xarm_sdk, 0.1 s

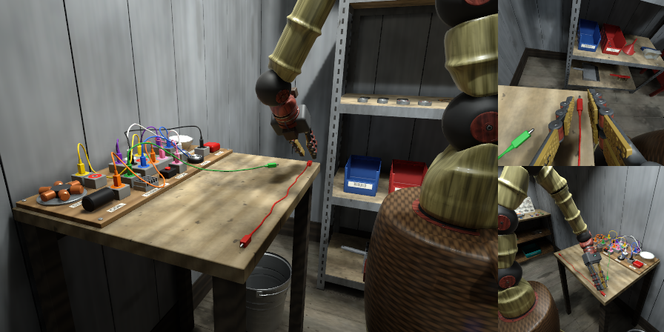R 405 -193 52, -15 -71 -69, -98 -1 22, 25. Base. Camera 191 737 310, 37 -87 -31, -92 -39 0
arm.set_servo_cartesian([405.0, -193.0, 51.7, 162.3, -43.6, -76.9])
arm.set_gripper_position(160)
base.move(0.0, 0.0, 0.0)

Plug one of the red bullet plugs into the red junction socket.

arm.set_servo_cartesian([403.5, -192.9, 45.5, 162.2, -43.7, -77.4])
arm.set_gripper_position(108)
base.move(-0.1, 0.0, 0.0)
